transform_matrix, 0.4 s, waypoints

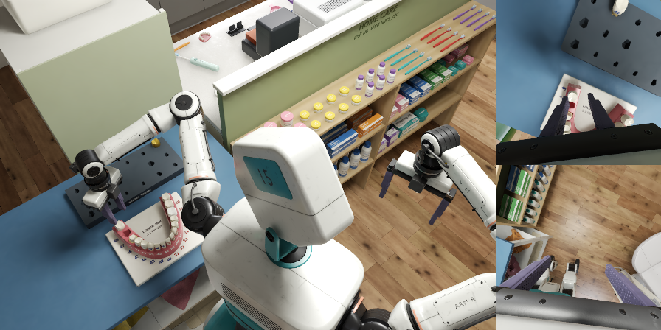R 412 -155 293, 0 0 -100, 0 -100 0, 128. L -27 577 118, 0 -1 -100, 95 32 -1, 44. Base. Camera -284 -199 1235, 47 40 -79, 61 -79 -4
right matrix: 1.000 0.000 0.000 0.412 0.000 -1.000 0.001 -0.155 0.000 -0.001 -1.000 0.293; gripper: 0.128
left matrix: -0.316 0.949 -0.005 -0.027 0.949 0.316 -0.009 0.577 -0.007 -0.007 -1.000 0.118; gripper: 0.044
base: 0.000 0.000 0.000

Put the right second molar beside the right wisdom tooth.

right matrix: 1.000 0.000 0.000 0.412 0.000 -1.000 0.000 -0.155 0.000 0.000 -1.000 0.293
left matrix: -0.711 0.703 0.001 0.002 0.703 0.711 -0.004 0.685 -0.004 -0.002 -1.000 0.117
